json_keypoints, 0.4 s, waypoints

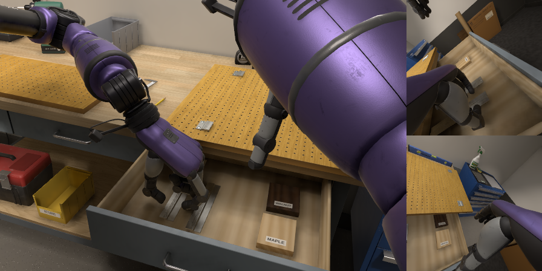R 720 -192 1046, 0 0 -100, 100 0 0, 168, tips 26 -19 216, 37 182 218, 7 183 219, -22 184 213, -49 181 180. L 572 80 729, -2 2 -100, -71 71 3, 26, tips 29 -45 196, 29 -119 197, 11 -76 130, -17 -71 116, -37 -68 105. Camera 287 -596 1400, 41 75 -52, 89 -46 4
{"right": {"points": [719.9, -191.4, 1165.9, 625.9, -191.5, 1045.9, 813.9, -191.6, 1045.9], "thumb": [26.2, -18.5, 216.2], "index": [36.8, 182.4, 218.3], "middle": [7.0, 183.1, 219.3], "ring": [-21.9, 183.8, 212.8], "little": [-49.1, 180.7, 180.0]}, "left": {"points": [574.5, 77.6, 849.3, 555.4, 96.7, 730.2, 588.0, 64.2, 728.6], "thumb": [28.7, -45.3, 195.8], "index": [29.1, -119.1, 197.4], "middle": [10.8, -76.0, 130.0], "ring": [-17.1, -70.5, 115.7], "little": [-37.0, -68.1, 104.6]}}

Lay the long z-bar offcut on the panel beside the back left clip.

{"right": {"points": [719.9, -191.6, 1165.4, 625.9, -191.8, 1045.4, 813.9, -192.0, 1045.5]}, "left": {"points": [573.9, 78.1, 832.0, 555.2, 96.5, 712.6, 588.1, 63.7, 711.4], "thumb": [29.2, -45.9, 196.6], "index": [28.8, -119.0, 197.9], "middle": [10.7, -76.2, 130.2], "ring": [-17.0, -69.8, 116.0], "little": [-37.4, -68.0, 104.1]}}
